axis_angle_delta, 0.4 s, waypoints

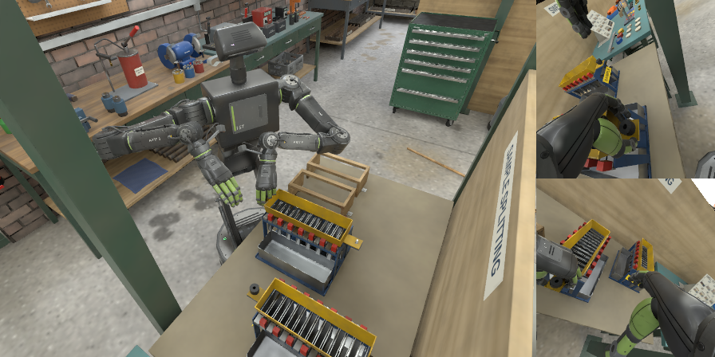R 403 -230 339, 0 0 -100, 94 35 0, 96, tips 15 -22 117, 21 116 118, 4 117 119, -12 117 115, -28 114 95. L 366 -79 202, 0 0 -100, -82 57 0, 38, tips 15 -21 125, 24 -74 126, 6 -74 126, -10 -40 66, -22 -39 60. Base. Camera 1117 -388 1024, -68 30 -67, 44 90 -5

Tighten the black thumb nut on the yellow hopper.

right position: 0.0 0.0 0.0; rotation: -0.73 0.67 -0.13 0.1; thumb: 0.0 0.0 0.0; index: 0.0 0.0 0.0; middle: 0.0 0.0 0.0; little: 0.0 0.0 -0.1
left position: 0.0 0.0 -0.1; rotation: -0.19 0.97 -0.12 0.2; gripper: 2.4; thumb: 0.0 -0.6 0.0; index: 0.0 0.8 0.0; middle: 0.0 0.7 0.0; little: 0.0 0.0 0.0
base: 0.0 0.0 0.0
